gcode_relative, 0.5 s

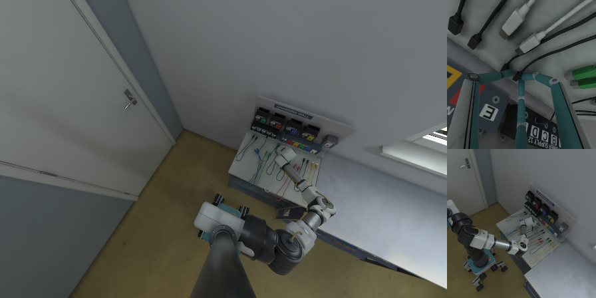R 732 -174 774, 56 14 -82, -24 97 0, 13, tips 0 -27 200, 5 3 200, -6 3 200. Base. Camera 38 17 1933, 38 18 -91, 41 -91 0

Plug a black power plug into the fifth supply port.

G91 G1 X-0.4 Y0.1 Z-0.4 A0.0 B0.0 C0.0 S5.5
M100 (thumb) 0.0 5.2 0.0
M100 (index) -2.0 -0.8 -0.7
M100 (middle) 2.9 -1.9 0.3
